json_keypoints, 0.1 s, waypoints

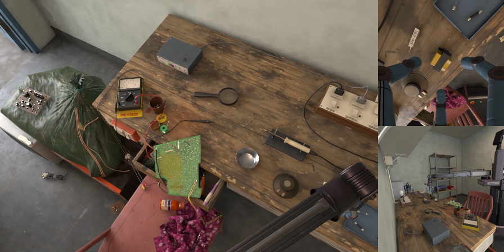R 1017 305 102, 9 3 -100, -61 -79 -8, 70, tips 0 -43 147, 37 22 147, -38 22 146. Camera 631 169 1059, 2 47 -88, 97 -22 -10
{"arm": {"points": [1006.5, 301.3, 221.1, 1044.3, 340.5, 105.1, 989.1, 269.2, 98.2], "thumb": [0.0, -43.3, 146.7], "index": [37.3, 21.8, 146.5], "middle": [-37.5, 21.5, 146.4]}}

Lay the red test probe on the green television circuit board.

{"arm": {"points": [1006.8, 301.3, 171.2, 1044.4, 340.7, 55.0, 989.0, 269.0, 48.3], "thumb": [0.0, -43.4, 146.7], "index": [37.3, 21.7, 146.5], "middle": [-37.5, 21.4, 146.4]}}
